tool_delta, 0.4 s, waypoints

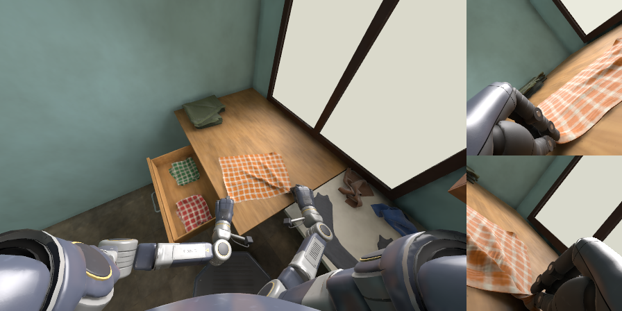R 298 719 339, 0 79 62, 0 -62 79, 0, tips 13 43 123, 22 52 126, 4 46 125, -13 47 122, -27 49 109. L -17 720 282, 4 79 61, -6 62 -79, 0, tips 15 -43 124, 24 -47 125, 6 -43 123, -10 -43 56, -22 -42 51. Base. Head 0 52. Camera 1508, 0 79 62, 100 0 0

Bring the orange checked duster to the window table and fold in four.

R500500500500500500500t506535480i496475488m501491494r500500500l500500500 L501499500500500500500t505465480i493517491m498513491r500500500l501501501 B500500500
